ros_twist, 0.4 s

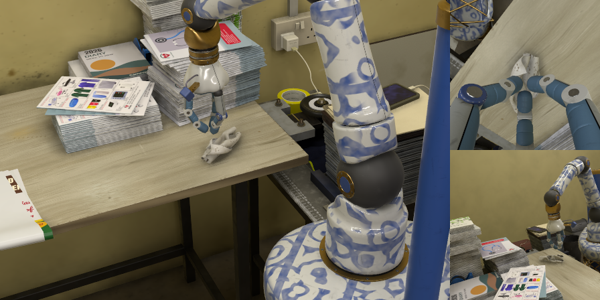R 432 -182 845, -4 2 -100, 85 -52 -5, 7, tips 0 -12 147, 10 6 147, -10 6 147. Camera -121 1049 1648, 33 -77 -54, -93 -37 -4

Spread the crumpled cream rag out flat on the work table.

twist: {linear: {x: -0.001, y: -0.056, z: -0.116}, angular: {x: 0.07, y: 0.11, z: -0.04}}
gripper: {position: 0.007}
thumb: {thumb_x: 0.000, thumb_y: 0.000, thumb_z: 0.000}
index: {index_x: 0.000, index_y: 0.000, index_z: 0.000}
middle: {middle_x: 0.000, middle_y: 0.000, middle_z: 0.000}
